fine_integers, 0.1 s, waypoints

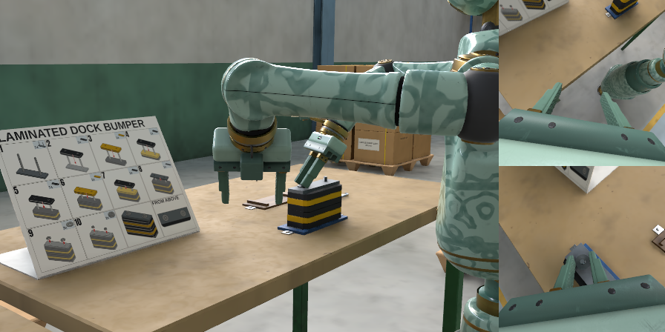R 465 0 116, 41 40 -82, 69 -72 -1, 27. L 374 495 193, 23 -52 -82, -91 -41 -1, 72. Base. Camera -14 1343 403, 41 -89 -17, -91 -42 0
46482,34,11629,-25948,-10445,-8104,2676,37351,49477,19269,22851,-14882,7176,7242,0,0,0

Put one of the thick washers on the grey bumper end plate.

46482,34,11629,-26024,-10335,-8044,4684,37254,49464,19241,22793,-14937,7204,7242,-8,60,6
